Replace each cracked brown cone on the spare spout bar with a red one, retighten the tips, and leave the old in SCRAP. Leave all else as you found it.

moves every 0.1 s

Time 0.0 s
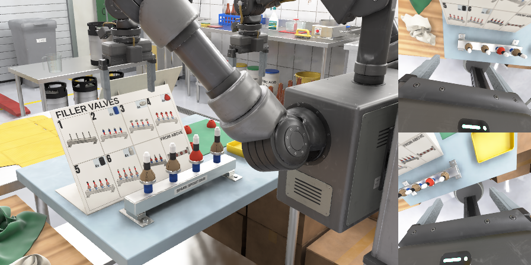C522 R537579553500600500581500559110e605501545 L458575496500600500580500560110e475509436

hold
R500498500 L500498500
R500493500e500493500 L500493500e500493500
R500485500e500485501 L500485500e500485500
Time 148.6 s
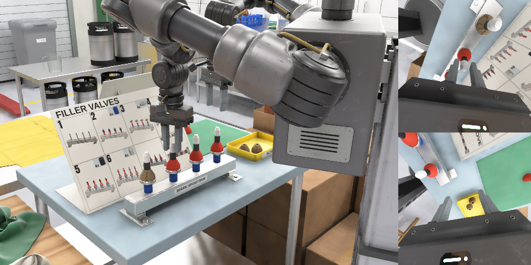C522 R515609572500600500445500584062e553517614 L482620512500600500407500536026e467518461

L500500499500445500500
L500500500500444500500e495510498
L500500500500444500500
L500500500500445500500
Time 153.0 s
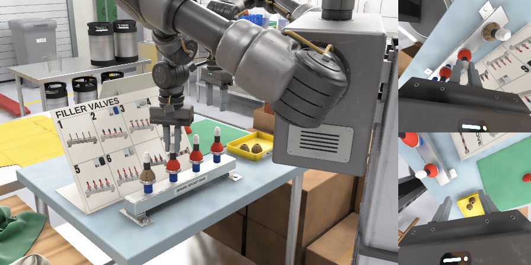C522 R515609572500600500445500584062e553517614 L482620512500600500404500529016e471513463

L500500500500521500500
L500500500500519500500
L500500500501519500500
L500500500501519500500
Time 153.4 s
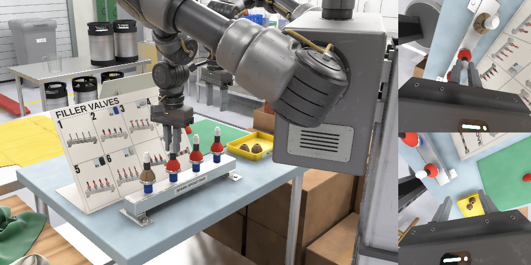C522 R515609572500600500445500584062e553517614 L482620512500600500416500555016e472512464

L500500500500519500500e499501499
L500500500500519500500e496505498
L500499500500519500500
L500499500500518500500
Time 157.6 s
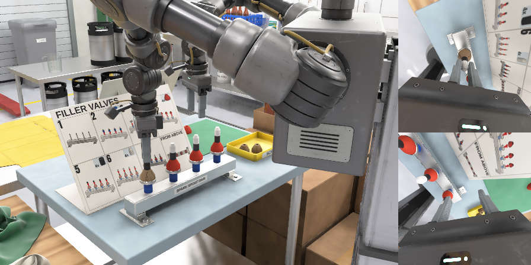C522 R499608556500600500455500589062e533515601 L466620497500600500467500595016e464510448

L500500500500443500500
L500499500500443500500
L500499500500443500500
L500499500500442500500
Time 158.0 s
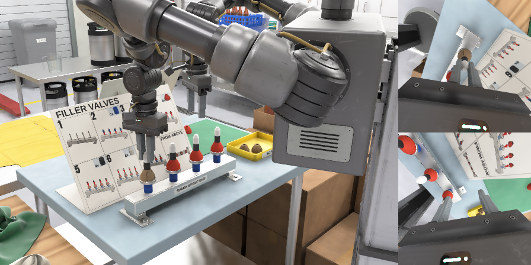C522 R499608556500600500455500589062e533515601 L466620497500600500409500541016e460515446

L500499500500442500500
L500499501500442500500
L500499501501442500500e495509496
L500500501501443500500
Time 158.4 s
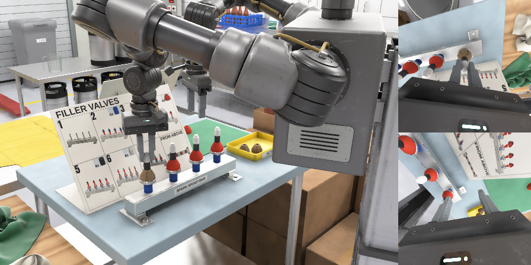C522 R499608556500600500455500589062e533515601 L466620497500600500408500460016e458519444

L500500501500443500500
L500500500500443500500
L500500500500442500500e497507497
L499500500501443500500e499502498
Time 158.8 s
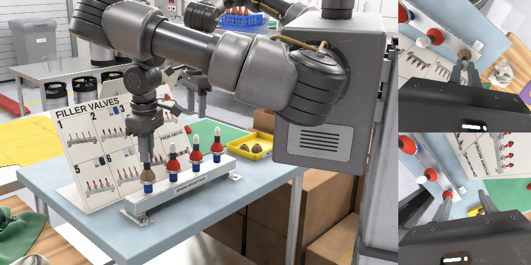C522 R499609556500600500455500589062e533515601 L466620497500600500467500406016e456524442

L499500500501443500500
L499500500500443500500
L499500500500443500500
L499499500500443500500e498507499
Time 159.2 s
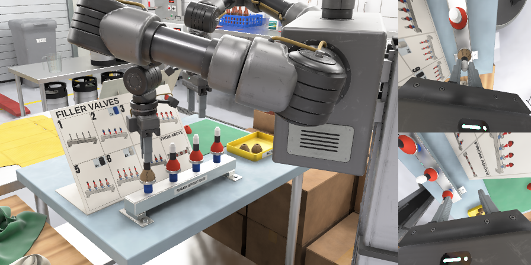C522 R499608556499600500455500589062e533515601 L466620497500600500537500407016e455527442

L499499500500442500500e499502499
L499499500500442500500e501496500
L499500500500443500500e501496500
L500500499500443500500
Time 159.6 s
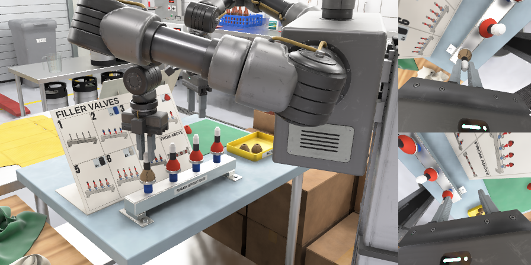C522 R499608556499600500455500589062e533515601 L466620497500600500596500473016e455527442

L500500499500443500500e501497500
L500500499500442500500e501496500
L500500499500443500500
L500500499500443500500
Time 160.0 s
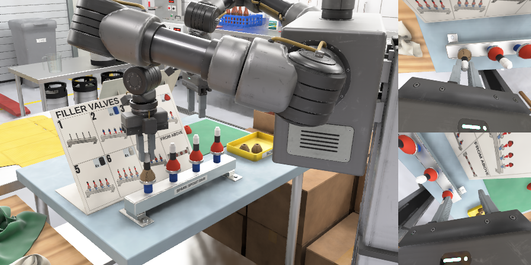C522 R499608556499600500455500589062e533515601 L466620497500600500585500553016e455527441

L500500499500456500500e498505498
L500500499500477500500
L500500499500493500500
hold
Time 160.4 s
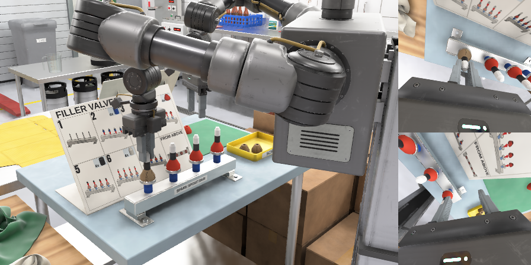C522 R499609556499600500455500589062e533515601 L466620497500600500565500576016e454529441

hold
L500500500500524500515
L500500500500547500509
L500500499500557500500
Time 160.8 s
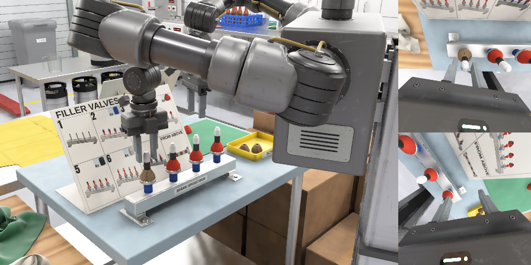C522 R499608556500600500455500589062e533515601 L465620497500600500590500543028e455528441

L500499500500558500500e504488503
L501500500500558500500
L501500500500559500500
L501500500500559500500e505488504
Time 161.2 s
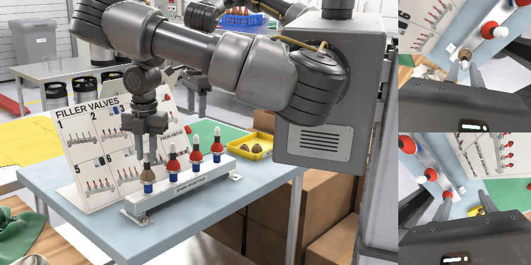C522 R499608556500600500455500589062e533515601 L466620497500600500593500462025e456524442

L500499500500558500500
L500499500500558500500
L500500500500557500500e505489504
L500500500500558500500
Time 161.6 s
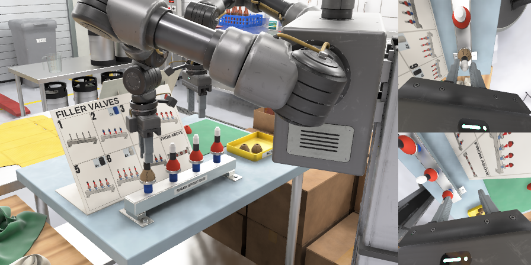C522 R499608556500600500455500589062e533515601 L466620497500600500534500406025e458519444

L500500500500558500500
L500500500500559500500e506489504
L500500500501558500500
L500499500501557500500
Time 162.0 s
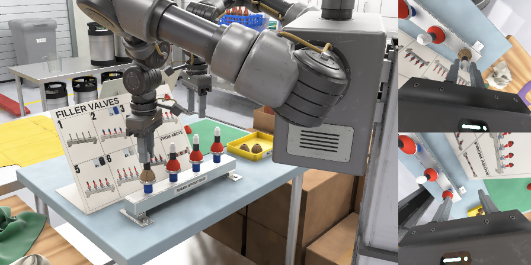C522 R499609556500600500455500589062e533515601 L466620497500600500453500412025e461515446

L500499500500558500500e507488505
L500500499500558500500e505493504
L500500500500558500500e502497501
L501500500500558500500
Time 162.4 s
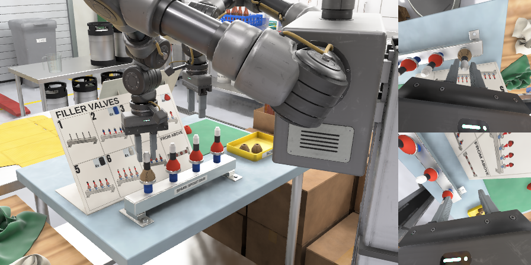C522 R499608556500600500455500589062e533515601 L466620497500600500403500475025e462512447

L500500500500558500500e499501500
L500500499500558500500
L500500500500558500500e498503498
L500500500500558500500
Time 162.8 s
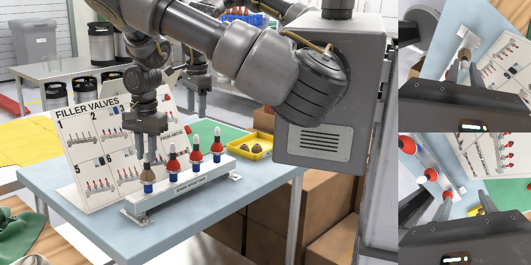C522 R499609556500600500455500589062e533515601 L466620497500600500417500556025e463512447

L500500500500551500485e499501499
L500500500500511500500
L501500500500469500500
L500500500501446500500
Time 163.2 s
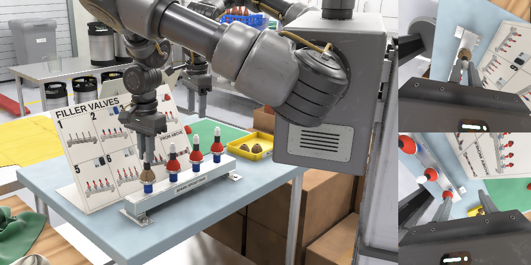C522 R499608556499600500455500589062e533515601 L466620497500600500423500564016e461513446

L500500500501442500500
L500500500500441500500
L500500500500442500500e495510497
L500500500500441500500
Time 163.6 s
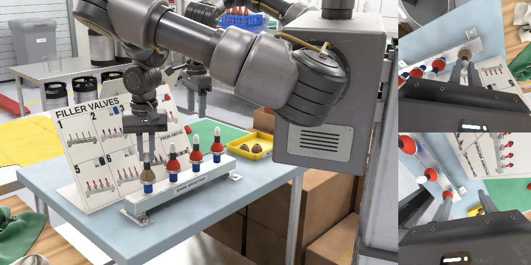C522 R499608556499600500455500589062e533515601 L466620497500600500403500475016e458518444

L500500500500442500500
L500500500500442500500
L500500500500442500500e496509497
L500500500500442500500
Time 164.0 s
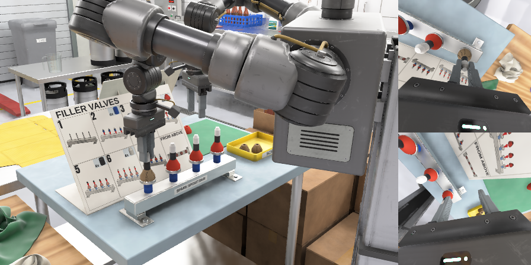C522 R499608556500600500455500589062e533515601 L466620497500600500453500412016e456522443

L500500500500441500500
L500500500500442500500
L500500500500442500500e497509498
L500500500500443500500e500501500
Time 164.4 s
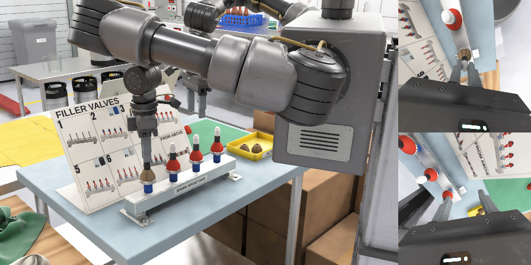C522 R499608556500600500455500589062e533515601 L466620497500600500534500406016e455527442

L500500500500442500500e501498501
L500500500500442500500
L500500500500442500500e500498499
L500500500500442500500e501496500
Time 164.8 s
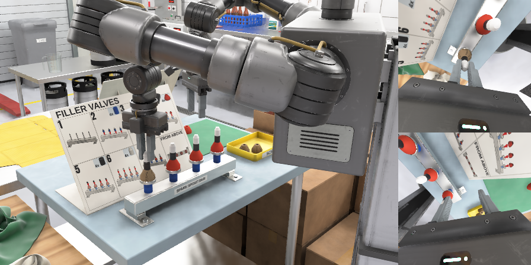C522 R499608556500600500455500589062e533515601 L466620497500600500593500462016e455527442

L500500500500442500500
L500500500500441500500e500498499
L500500500500442500500
L500500500500442500500e499503499
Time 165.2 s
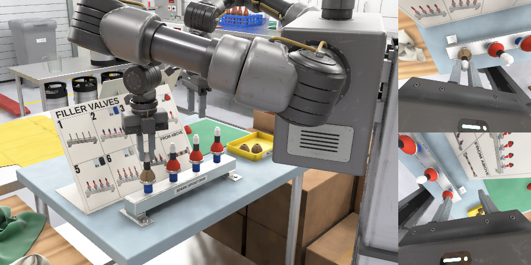C522 R499608556499600500455500589062e533515601 L466619497500600500590500544016e455527442

L500500500500446500500
L500500500500466500500
L500500500500486500500
hold
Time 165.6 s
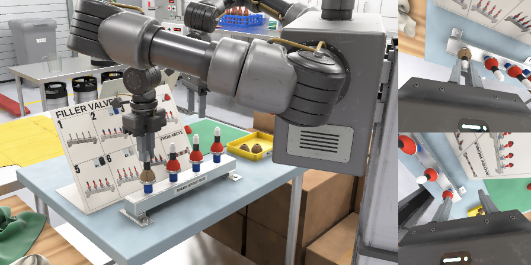C522 R499608556500600500455500589062e533515601 L466619497500600500565500576016e454529441

hold
L500500500500523500515
L500501500500547500509e503489502
L500501500500558500500
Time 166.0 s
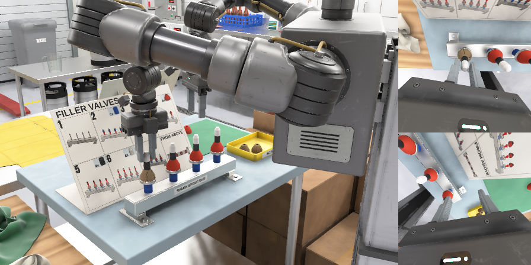C522 R499608556500600500455500589062e533515601 L466620497500600500590500543025e455527441

L500500500500558500500
L500499500500558500500
L500499499500558500500e504488502
L501500500500558500500
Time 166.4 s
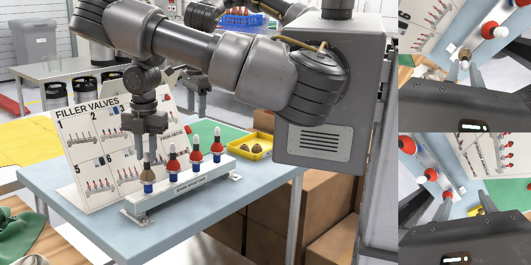C522 R499608556500600500455500589062e533515601 L466620497500600500592500462025e456523443

L500500500500558500500
L500500500500558500500e505489503
L500500500500558500500
L500500500500557500500
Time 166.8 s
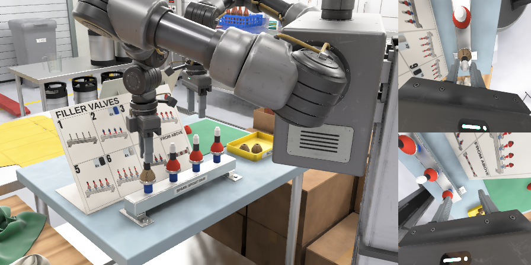C522 R499609556500600500455500589062e533515601 L466620497500600500535500406025e458518444

L500500500500558500500e506488504
L500499500501559500500
L500499500500559500500
L500500500500558500500e507489506
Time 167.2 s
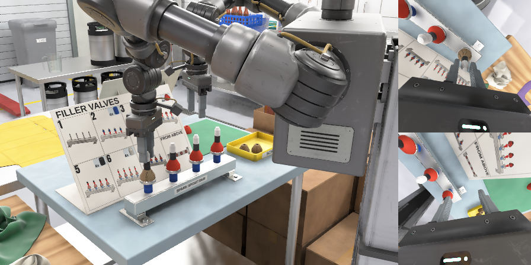C522 R499608556500600500455500589062e533515601 L466620497500600500453500412025e461514446

L500500499500558500500
L500500499500558500500e502496501
L501500500500559500500
L500500500500558500500e499501499
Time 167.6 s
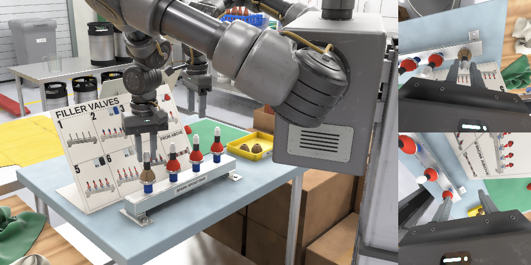C522 R499608556500600500455500589062e533515601 L466620497500600500403500476025e463511447

L500500500500558500500
L500500500500558500500e499500499
L501500500500558500500e498502498
L500500500500558500500
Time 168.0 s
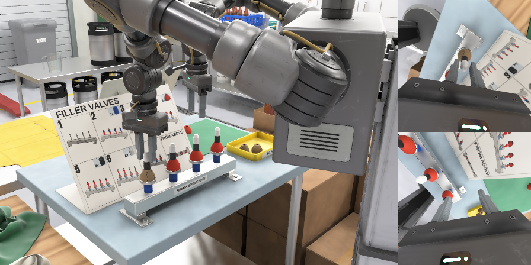C522 R499609556500600500455500589062e533515601 L466620497500600500417500556025e462512447

L500500499500551500485e498503498
L500499500500511500500
L500500500500469500500
L500500500500446500500
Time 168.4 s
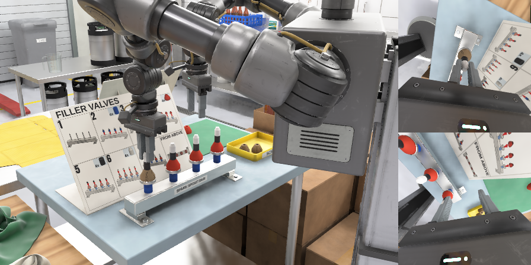C522 R499608556500600500455500589062e533515601 L466620497500600500417500556016e461514446

L500500500500442500500
L500500500500442500494
L500500500501442500500
L500500500501441500500
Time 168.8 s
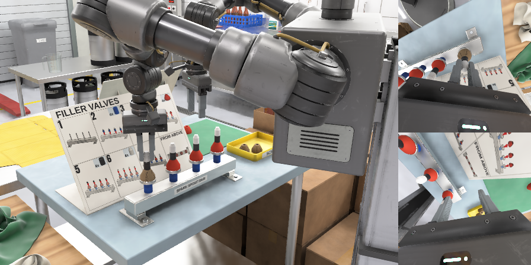C522 R499608556500600500455500589062e533515601 L466620497500600500403500475016e458519444

L500500500500442500500e496509497
L500500500500442500500
L500500500500442500500
L500500500500442500500
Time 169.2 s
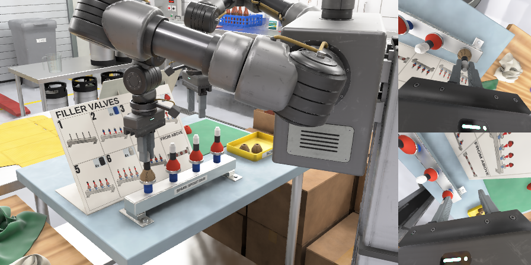C522 R499608556500600500455500589062e533515601 L466620497500600500453500412016e456523442

L500500500500441500500e496510497
L500500500500442500500
L500500500500442500500e499502499
L500500500500443500500e501497500
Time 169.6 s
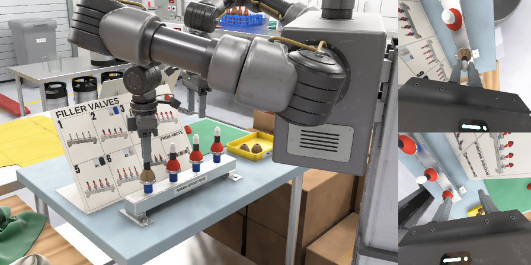C522 R499608556500600500455500589062e533515601 L466620497500600500535500406016e455527442

L500500500500443500500
L500500500500442500500e500500500
L500500500500442500500e500497499
L500500500500441500500
